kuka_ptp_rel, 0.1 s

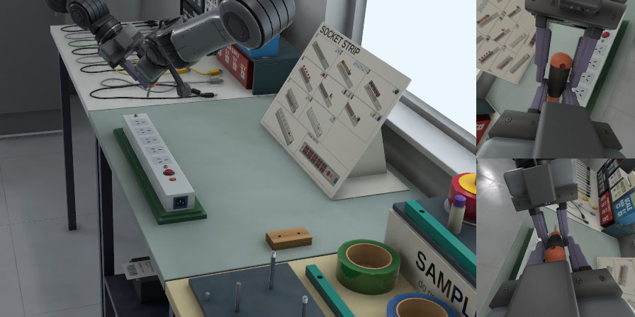R joints 26 41 -94 110 7 -21 -5, 287 30 194, 34 73 -59, 87 0 50, 46. L joints -6 44 -51 110 -15 -16 -21, 296 52 177, 36 -69 -63, -87 1 -50, 31. Torso joints 696. Base. Camera -618 -1310 786, 59 67 -44, 77 -64 5

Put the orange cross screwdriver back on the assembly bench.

R: PTP_REL {A1 -0.15, A2 2.79, A3 -0.03, A4 3.01, A5 0.14, A6 -0.20, A7 -0.41}
L: PTP_REL {A1 0.05, A2 0.06, A3 0.05, A4 -0.24, A5 -0.06, A6 0.29, A7 0.03}
L: GRIP(20.9)
